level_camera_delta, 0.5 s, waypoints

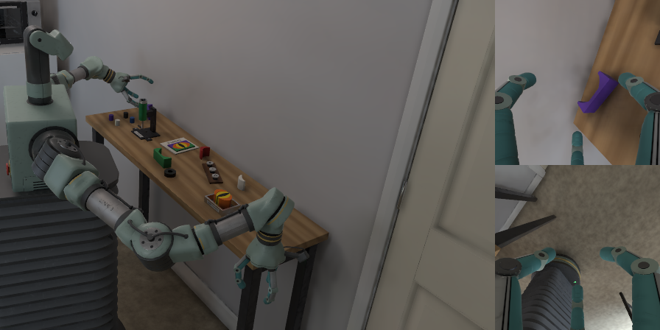R 129 877 1054, -2 100 3, -60 1 -80, 70, tips 0 -43 147, 38 22 147, -37 22 147. L -376 866 2268, 82 51 26, 2 42 -91, 124, tips 0 70 147, 61 -35 146, -60 -35 146. Base. Camera 971, 5 46 89, 99 -11 0

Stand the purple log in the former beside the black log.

R500500499500500500501t500500500i499500500m500500500 L544543515501499500500t500500500i500500500m500500500 B500500500
